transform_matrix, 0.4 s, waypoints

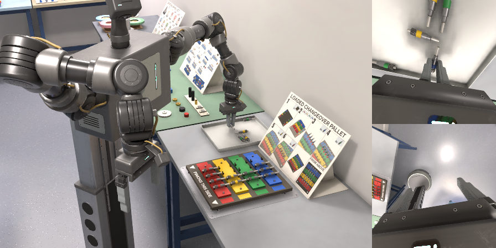R 453 -445 462, 0 0 -100, 0 -100 0, 110. L 172 648 38, 0 1 -100, -59 -81 -1, 13. Base. Camera 977 -1086 1107, -46 74 -49, 85 52 -1
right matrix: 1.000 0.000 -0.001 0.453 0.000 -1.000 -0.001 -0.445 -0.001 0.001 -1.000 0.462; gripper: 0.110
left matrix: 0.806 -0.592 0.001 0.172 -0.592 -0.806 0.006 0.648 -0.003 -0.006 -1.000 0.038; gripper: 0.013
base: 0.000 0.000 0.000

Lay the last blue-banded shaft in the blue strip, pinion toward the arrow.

right matrix: 1.000 0.000 0.000 0.452 0.000 -1.000 0.000 -0.446 0.000 0.000 -1.000 0.462
left matrix: 0.990 -0.140 -0.003 0.249 -0.140 -0.990 0.000 0.570 -0.003 0.000 -1.000 0.084; gripper: 0.007
base: 0.000 0.000 0.001
